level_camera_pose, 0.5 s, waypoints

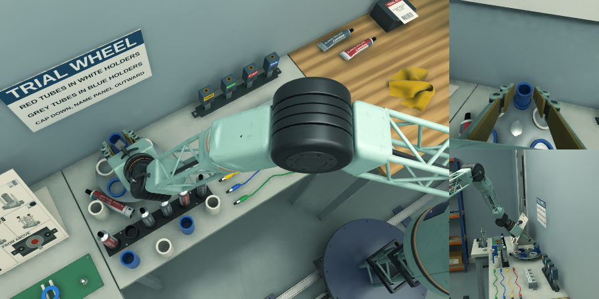R -297 1106 490, -46 65 61, 80 1 60, 56. Base. Camera 2099, 3 92 39, 100 -4 0
R426776373454565561580501560056 B500500500

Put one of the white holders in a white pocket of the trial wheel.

R425772372454565560580501561057
